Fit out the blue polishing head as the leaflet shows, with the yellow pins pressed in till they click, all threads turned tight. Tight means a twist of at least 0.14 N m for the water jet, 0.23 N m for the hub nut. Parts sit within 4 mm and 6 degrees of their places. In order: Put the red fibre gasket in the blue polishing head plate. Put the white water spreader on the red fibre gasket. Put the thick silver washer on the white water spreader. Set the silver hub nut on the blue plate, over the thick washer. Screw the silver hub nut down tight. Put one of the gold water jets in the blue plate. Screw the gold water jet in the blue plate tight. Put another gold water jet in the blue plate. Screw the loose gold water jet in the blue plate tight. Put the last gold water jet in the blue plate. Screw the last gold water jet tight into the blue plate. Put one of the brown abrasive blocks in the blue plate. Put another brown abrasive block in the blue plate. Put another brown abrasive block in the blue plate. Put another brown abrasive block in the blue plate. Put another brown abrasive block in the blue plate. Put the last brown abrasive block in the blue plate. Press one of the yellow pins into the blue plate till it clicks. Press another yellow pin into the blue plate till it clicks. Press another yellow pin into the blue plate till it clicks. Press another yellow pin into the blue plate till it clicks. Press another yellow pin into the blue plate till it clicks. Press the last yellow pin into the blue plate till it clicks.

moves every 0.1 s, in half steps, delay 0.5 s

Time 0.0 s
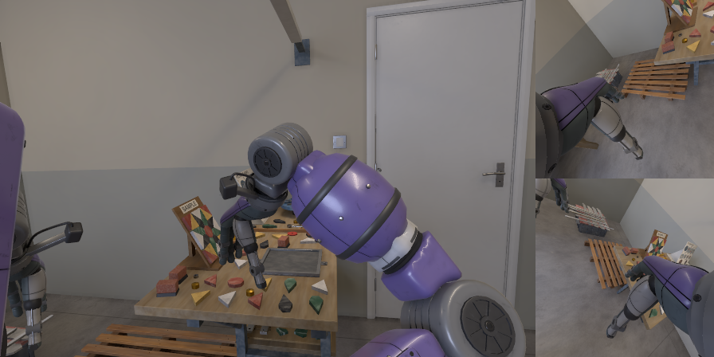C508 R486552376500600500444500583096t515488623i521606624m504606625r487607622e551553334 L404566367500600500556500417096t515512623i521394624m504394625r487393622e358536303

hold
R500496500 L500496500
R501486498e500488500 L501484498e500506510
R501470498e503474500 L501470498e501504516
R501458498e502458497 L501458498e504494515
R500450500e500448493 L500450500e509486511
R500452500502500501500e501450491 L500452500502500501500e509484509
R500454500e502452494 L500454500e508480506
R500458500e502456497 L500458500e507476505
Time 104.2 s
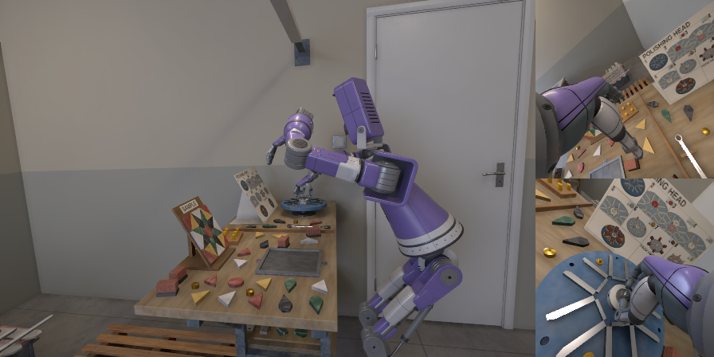C508 R545594700500600500400500495013t518527607i517567608m506543574r490540565e642537695 L514530614500600500598500479096t515512623i521394624m504394625r487393622e526517542

R500500497500392500500e399516505
R500500497500422500500
R498498499501464498500
hold
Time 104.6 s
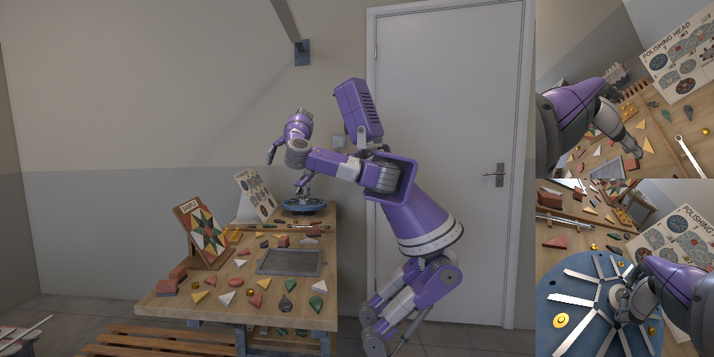C508 R545594700500600500426500433013t518527607i517567608m506543574r490540566e628540698 L514530614500600500598500479096t515512623i521394624m504394625r487393622e526517542

hold
Rt500501500i500499500
Rt500505500i500495500
R500500500500502500500
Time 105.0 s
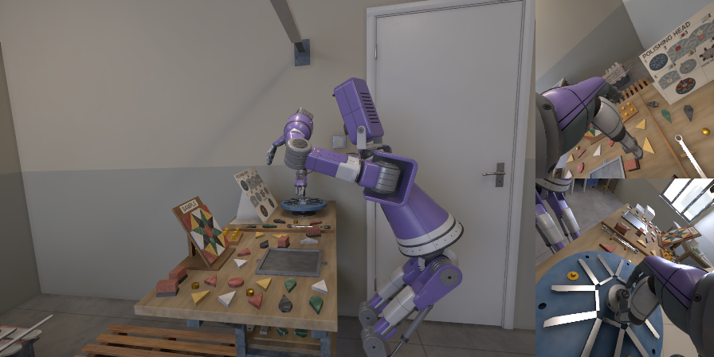C508 R545593699499600499481499402013t518527607i517567608m506543574r490540566e613543698 L514530614500600500598500479096t515512623i521394624m504394625r487393622e526517542

Ri501495500
R500500500500502500500t500497500i501495500
R500502500500510500500i501495500
R502502501500546500500t500499499i500500499
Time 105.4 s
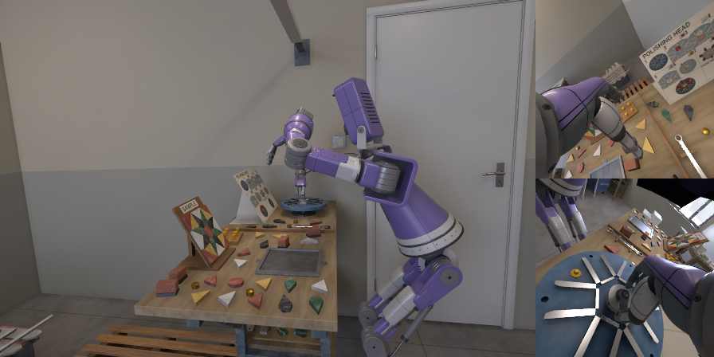C508 R545593699500600500481500402011t518529607i517565608m506543574r490540566e613543698 L514530614500600500598500479096t515512623i521394624m504394625r487393622e526517542

R502500504500584500500t500505498i500497498m500500499r500500499
R502500504500604500500t501509496i501493496m500500497r500500497
R500500503500608500500t501511495i502489494
R502500501499606502500m500500497r500500497
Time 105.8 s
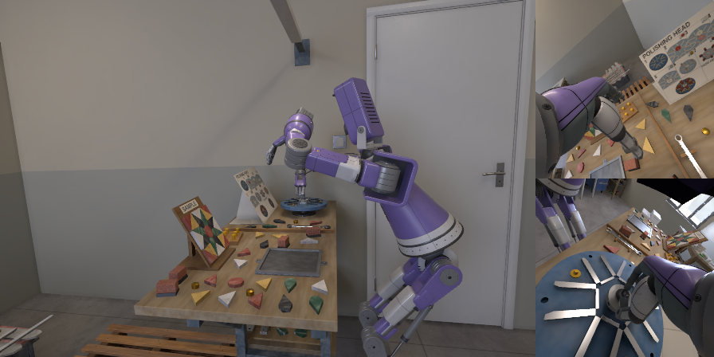C508 R545594699500600500478500402008t517529607i519560608m506543574r490540566e614543698 L514530614500600500598500479096t515512623i521394624m504394625r487393622e526517542

R502500501499602502500m500500497r500500497
R502500501499596502500m500500497e556488486
R503500500499588502500m500500497r500500497
R503502500500586500500
